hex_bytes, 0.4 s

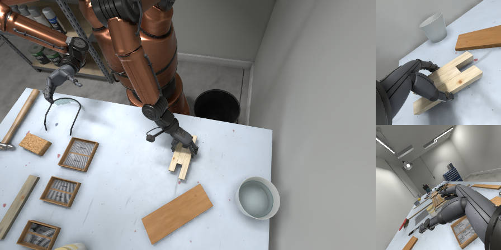R -426 489 379, 58 1 -81, -81 -12 -58, 81, tips 13 -10 103, 18 89 104, 3 90 105, -11 90 102. L -54 717 240, -9 94 -34, -97 0 25, 64, tips 12 -3 105, 20 -80 106, 5 -80 105, -9 -36 47. Camera 749, -4 89 45, 100 5 0

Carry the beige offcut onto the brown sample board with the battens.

800800800800800800000800800800800800800800800800800800800C5A7017EA6DE80BB25626800800800800800800800800800800800800
